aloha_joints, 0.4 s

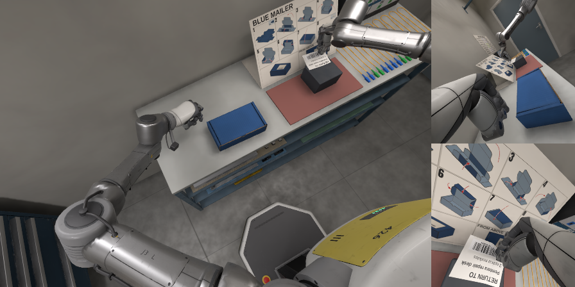R joints 46 60 -58 82 51 -65 59, 705 -467 989, -22 2 -97, 90 -38 -22, 0, tips 17 43 133, 24 52 134, 5 55 134, -11 52 131. L joints 64 57 -98 82 -2 28 69, 658 151 1011, 10 -33 -94, -26 90 -34, 0, tips 22 -48 87, 19 -51 134, 7 -47 81, -11 -43 71. Torso joints 893. Base. Camera 245 238 1786, 35 -11 -93, -47 -88 -7
[1.118, 0.992, -1.707, 1.430, -0.042, 0.482, 1.202, 0.00, 0.022, -0.048, 0.087, 0.019, -0.051, 0.134, 0.007, -0.047, 0.081, -0.011, -0.043, 0.071, 0.808, 1.048, -1.005, 1.435, 0.895, -1.141, 1.022, 0.00, 0.017, 0.043, 0.133, 0.024, 0.052, 0.134, 0.005, 0.055, 0.134, -0.011, 0.052, 0.131, 0.893, 0.000, 0.000, 0.000]

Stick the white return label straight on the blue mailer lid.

[1.118, 0.993, -1.707, 1.431, -0.042, 0.481, 1.202, 0.00, 0.023, -0.047, 0.086, 0.019, -0.052, 0.134, 0.007, -0.047, 0.081, -0.011, -0.043, 0.071, 0.826, 1.074, -0.988, 1.471, 0.917, -1.180, 1.019, 0.00, 0.018, 0.067, 0.123, 0.021, 0.037, 0.126, 0.005, 0.048, 0.131, -0.011, 0.052, 0.131, 0.893, 0.000, 0.000, 0.000]
